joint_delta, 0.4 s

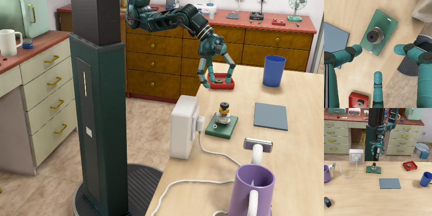R joints 86 -7 115 20 -57 150, 140 -373 170, 4 -26 -97, -48 84 -24, 67, tips 0 -42 152, 36 21 152, -36 21 152. Torso joints 817. Base. Camera -716 -1134 638, 56 69 -46, 78 -62 2

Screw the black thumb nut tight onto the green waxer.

done
